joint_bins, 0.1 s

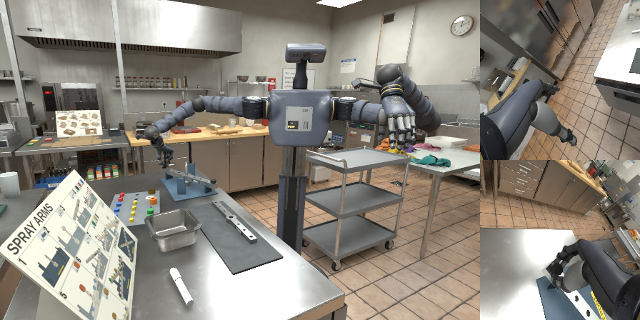R joints 80 111 -109 78 85 -97 156, 79 -718 986, 0 0 -100, -99 16 0, 21, tips 15 28 124, 24 65 125, 6 64 124, -10 43 56, -22 42 51. L joints 80 49 -52 107 63 -97 47, 563 237 1245, 0 0 -100, -100 0 0, 96, tips 15 12 123, 21 -106 124, 4 -106 125, -13 -107 122, -28 -104 102. Torso joints 806. Base. Camera 1398 -80 1392, -95 -15 -26, -16 99 1

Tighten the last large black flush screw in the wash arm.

127 128 128 129 126 129 126 53 128 125 128 128 130 128 128 130 128 128 128 128 128 128 128 128 128 128 128 128 128 128 255 128 128 128 128 128 128 128 128 128 128 128 128 128 128 128 128 128 128 128
